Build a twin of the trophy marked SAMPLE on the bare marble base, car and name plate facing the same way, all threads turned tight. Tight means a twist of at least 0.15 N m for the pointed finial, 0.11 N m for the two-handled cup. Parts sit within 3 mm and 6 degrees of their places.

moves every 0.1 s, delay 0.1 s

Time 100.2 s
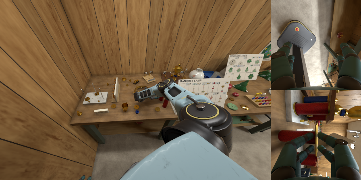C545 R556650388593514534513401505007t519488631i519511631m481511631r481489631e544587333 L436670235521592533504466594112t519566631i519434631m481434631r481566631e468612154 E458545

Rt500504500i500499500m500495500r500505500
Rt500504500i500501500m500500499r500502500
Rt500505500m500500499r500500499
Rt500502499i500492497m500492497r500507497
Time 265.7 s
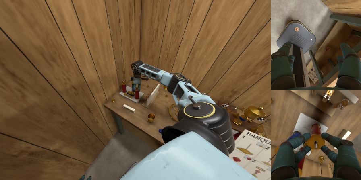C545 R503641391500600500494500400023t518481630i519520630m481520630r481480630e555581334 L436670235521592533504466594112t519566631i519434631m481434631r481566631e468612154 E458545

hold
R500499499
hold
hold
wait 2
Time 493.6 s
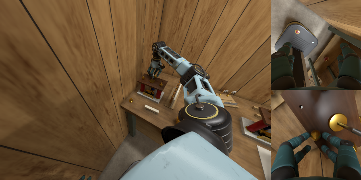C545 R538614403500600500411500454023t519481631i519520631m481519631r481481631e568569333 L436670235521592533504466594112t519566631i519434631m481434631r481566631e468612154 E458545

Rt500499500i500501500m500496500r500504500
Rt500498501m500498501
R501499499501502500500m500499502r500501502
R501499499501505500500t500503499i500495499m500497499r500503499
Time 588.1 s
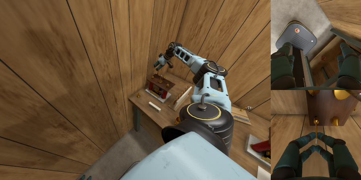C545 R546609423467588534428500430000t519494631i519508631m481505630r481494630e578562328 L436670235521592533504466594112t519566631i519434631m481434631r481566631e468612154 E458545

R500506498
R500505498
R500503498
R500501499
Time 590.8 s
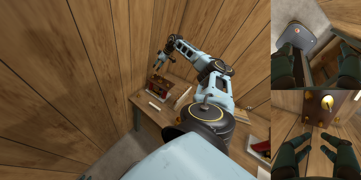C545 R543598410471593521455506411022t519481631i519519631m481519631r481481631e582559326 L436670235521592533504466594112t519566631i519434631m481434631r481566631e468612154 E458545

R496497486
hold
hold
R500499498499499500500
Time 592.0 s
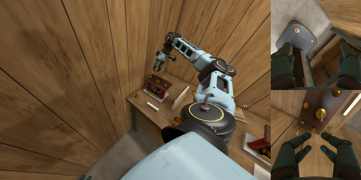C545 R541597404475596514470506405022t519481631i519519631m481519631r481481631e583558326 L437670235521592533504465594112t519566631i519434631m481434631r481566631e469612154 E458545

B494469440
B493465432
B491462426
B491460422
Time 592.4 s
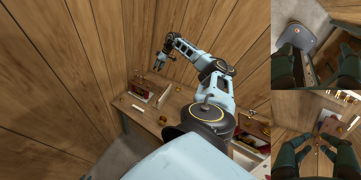C545 R541597404475596513470505405022t519481631i519519631m481519631r481481631e582558326 L436670235521592533504466594112t519566631i519434631m481434631r481566631e468612154 E458545

B491460420
B491460421
B491462424
B492465430
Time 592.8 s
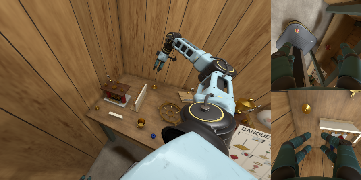C545 R541597403475596513470505405022t519481631i519519631m481519631r481481631e582558325 L436670235521592533504466594112t519566631i519434631m481434631r481566631e468612154 E458545

B493469439
B495474449
B496480460
B497486472
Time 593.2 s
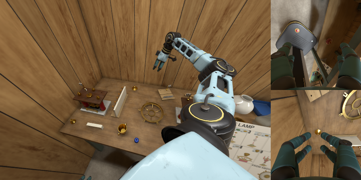C545 R541597403474596513470505405022t519481631i519519631m481519631r481481631e581558325 L436670235520592533504466594112t519566631i519434631m481434631r481566631e467612154 E458545

B499493486
hold
hold
hold
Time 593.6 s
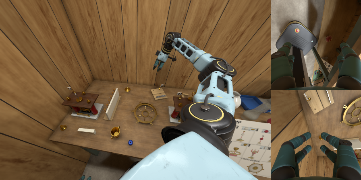C545 R540597403474596513470505405022t519481631i519519631m481519631r481481631e581558326 L435670235520592533504466594112t519566631i519434631m481434631r481566631e467612154 E458545

hold
hold
hold
hold
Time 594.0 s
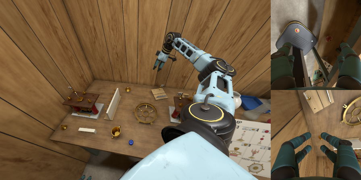C545 R541597404475596513470505405022t519481631i519519631m481519631r481481631e582558326 L436670235520592533504466594112t519566631i519434631m481434631r481566631e468612154 E458545

R501503499500498499500
R504509500500496498500
R510521502501492496500
R515532504501488495500
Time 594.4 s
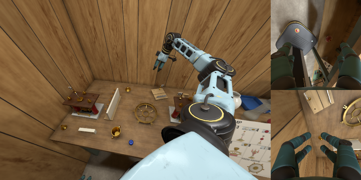C545 R542598404475596513472506404022t519481631i519519631m481519631r481481631e582558326 L436670235521592533504466594112t519566631i519434631m481434631r481566631e468612154 E458545

R519543505502484493500
R522549506502481492500
R523553507502480491500
R524553507502480490500
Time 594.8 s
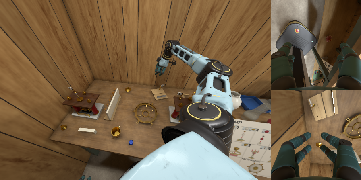C545 R547611406480597510488508401022t519481631i519519631m481519631r481481631e581561327 L436670235521592533504466594112t519566631i519434631m481434631r481566631e468612154 E458545

R522550506503481491500
R520544505503483491500
R516533503502487493500
R510523502501492495500
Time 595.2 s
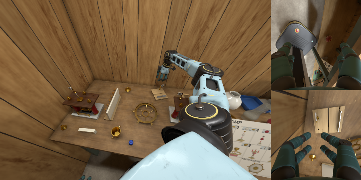C545 R555628408488599509512510401022t519481631i519519631m481519631r481481631e577565329 L436670235521592533504466594112t519566631i519434631m481434631r481566631e468612154 E458545

R506511501501496498500
R502504500
R501500499
hold
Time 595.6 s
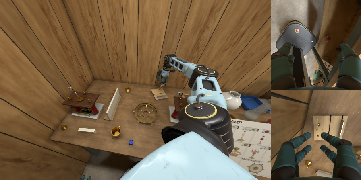C545 R558635409491599508519510402022t519481631i519519631m481519631r481481631e575567330 L436670235521592533504466594112t519566631i519434631m481434631r481566631e468612154 E458545

hold
R500503499
R501507500
R501515500501501499500
R500522500
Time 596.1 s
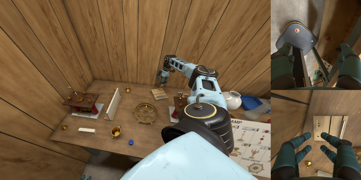C545 R558636409491599509519510402022t519481631i519519631m481519631r481481631e575568330 L436670235521592533504466594112t519566631i519434631m481434631r481566631e468612154 E458545

R500526499
R500526499
R500522498500500500500
R500516498
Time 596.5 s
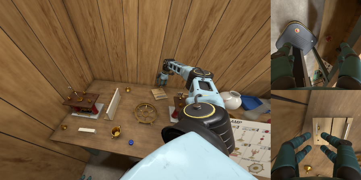C545 R558644409492599509519511402022t519481631i519519631m481519631r481481631e572571330 L436670235521592533504466594112t519566631i519434631m481434631r481566631e468612154 E458545

R500509498
hold
R500500499
hold
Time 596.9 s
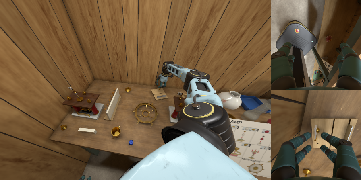C545 R558648409491599509519511402022t519481631i519519631m481519631r481481631e571573331 L436670235521592533504466594112t519566631i519434631m481434631r481566631e468612154 E458545

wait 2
Rt500505500i500495500m500496500r500505500
hold
Rt500505500i500495500
Rt500505500i500495500m500496500r500505500
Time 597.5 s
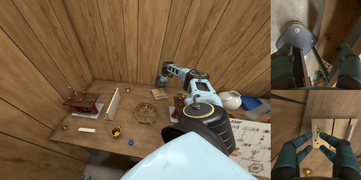C545 R558648409492599509519511402014t519486631i519516631m481516631r481484631e571573331 L436670235521592533504466594112t519566631i519434631m481434631r481566631e468612154 E458545

Rt500505500i500495500m500496500r500505500
Rt499505500i500495500m500496500
Rt499505500i500495500m500496500r500505500
Rt500505500i500495500m500496500r500505500
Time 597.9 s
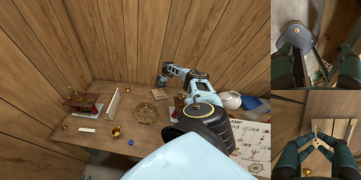C545 R558648409492599509519511402002t519491631i519510631m481512631r481489631e571573331 L436670235521592533504466594112t519566631i519434631m481434631r481566631e468612154 E458545

Rt500501500i500499500m500496500r500505500
Rm500496500r500504500
Ri500500499m500496500r500503500
Rm500496500
Rt500504498i500494498m500496498r500504498
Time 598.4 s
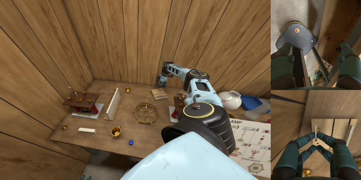C545 R558648409492599509519511402001t518492632i519510631m481508631r481494631e571573331 L436670235521592533504466594112t519566631i519434631m481434631r481566631e468612154 E458545

Rt500508496i500488495m500491495r500511494
Rt500511495i500483492m500486492r500516491
Rt500511495i500483492m500486492
Rm500486493r500515492
hold
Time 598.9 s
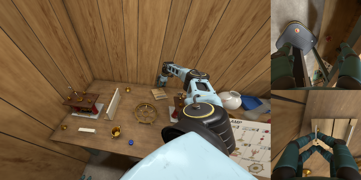C545 R558648409492599509519511402000t518494631i519508631m481506630r481495630e571573331 L436670235521592533504466594112t519566631i519434631m481434631r481566631e468612154 E458545

hold
R500494499
R500487499500501500500
R498473498500503500500
R495461497499506500500
R489451494498514501500
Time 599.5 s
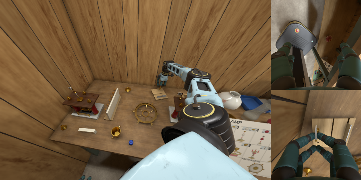C545 R558645409492599509518511402000t518494631i519508631m481506630r481495630e572571330 L436670235521592533504466594112t519566631i519434631m481434631r481566631e468612154 E458545

R484445493497521501500
R479442491497527501500
R477440491496530500500
R477440490496531501500
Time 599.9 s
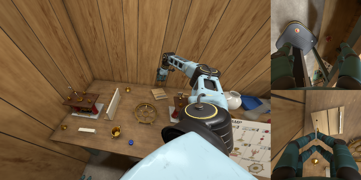C545 R554628408493599509497508400000t518494631i519508631m481506630r481495630e576565329 L436670235521592533504466594112t519566631i519434631m481434631r481566631e468612154 E458545

R477440491496531501500
R479445491496529501500
R480450492496526501500
R485462493497519500500
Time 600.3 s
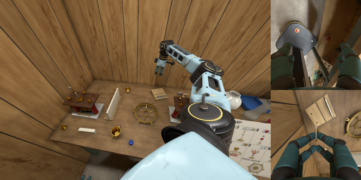C545 R546609405495600507463505407000t518494631i519508631m481506630r481495630e576562330 L436670235521592533504466594112t519566631i519434631m481434631r481566631e468612154 E458545

R489473495498513500500
R494485497499507500500
hold
hold
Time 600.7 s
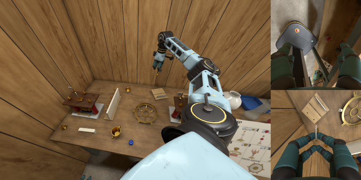C545 R542598404496600505447502416000t518494631i519508631m481506630r481495630e573561332 L436670235521592533504466594112t519566631i519434631m481434631r481566631e468612154 E458545

R500499498
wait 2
B501503503
B502512511
B504525522
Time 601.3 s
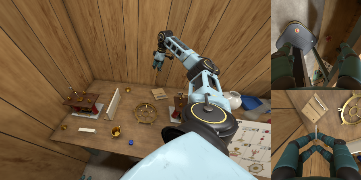C545 R542598403496600505446502416000t518494631i519508631m481506630r481495630e572560332 L436670235520592533504466594112t519566631i519434631m481434631r481566631e467612154 E458545

B506537534
B507548544
B508557552
B509563557
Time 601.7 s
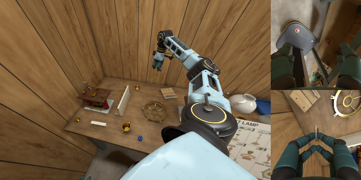C545 R541598403496600505446502416000t518494631i519508631m481506630r481495630e572560331 L435670234520592533504466594112t519566631i519434631m481434631r481566631e467612153 E458545

B509565560
B508565559
B508561556
B507555550
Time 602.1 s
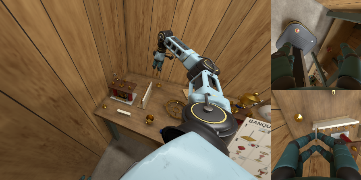C545 R542598403496600505446502416000t518494631i519508631m481506630r481495630e573560331 L436670235521592533504466594112t519566631i519434631m481434631r481566631e468612153 E458545

B507546542
B505534532
B504521521
hold
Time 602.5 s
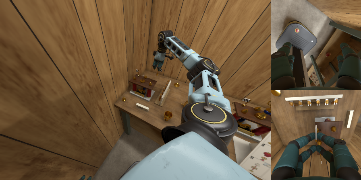C545 R543597404496600505446502416000t518494631i519508631m481506630r481495630e574560333 L437670235521592533504465594112t519566631i519434631m481434631r481566631e470612155 E458545

hold
hold
hold
hold
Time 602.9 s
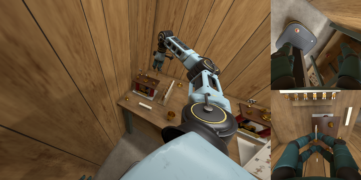C545 R542598403496600505446502416000t518494631i519508631m481506630r481495630e572560331 L436670235520592533504466594112t519566631i519434631m481434631r481566631e467612154 E458545

R497498497
R497503499
R496508500500499500500
R493512501
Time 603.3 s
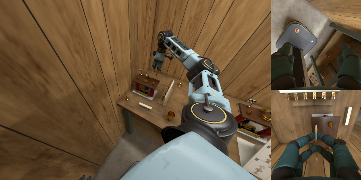C545 R542598404496600505446502416000t518494631i519508631m481506630r481495630e573561332 L436670235521592533504466594112t519566631i519434631m481434631r481566631e468612154 E458545

R492512500500499500500
R494508500
hold
hold
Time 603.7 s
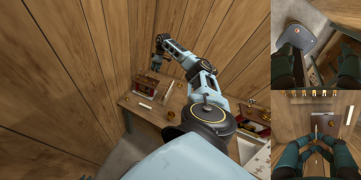C545 R539602404496600505447502415000t518494631i519508631m481506630r481495630e571562332 L436670235521592533504466594112t519566631i519434631m481434631r481566631e468612154 E458545

R500499498
hold
hold
R501505498501500500500
R504511498
